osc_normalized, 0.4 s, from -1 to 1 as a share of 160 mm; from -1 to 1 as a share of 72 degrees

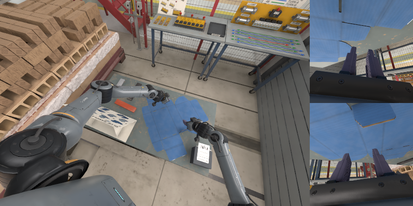R 573 32 111, 33 48 -81, -83 56 0, 50. L 642 277 78, 58 -7 -81, 37 91 19, 25. Base. Head 41 62. Camera 209 42 894, 35 31 -88, 66 -75 0

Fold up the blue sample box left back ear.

[0.101, 0.269, -0.023, -0.006, 0.010, 0.051, -0.06, 0.000, 0.000, 0.000, 0.000, 0.000, 0.000, 0.47, 0.000, 0.000, 0.000, 0.000, 0.000]
